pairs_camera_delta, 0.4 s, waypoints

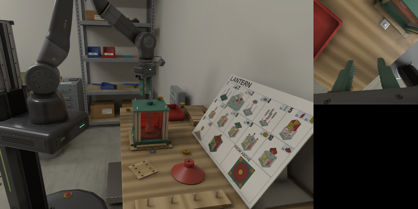R -53 -59 933, -3 95 32, -54 26 -80, 39. Base. Camera 406, 3 -95 -32

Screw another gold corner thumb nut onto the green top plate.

position x=-43 y=+6 z=+70 rotation rx=+2.0 ry=-43.1 rz=-14.6 | base forward=+0 left=+0 turn_left=+0.0
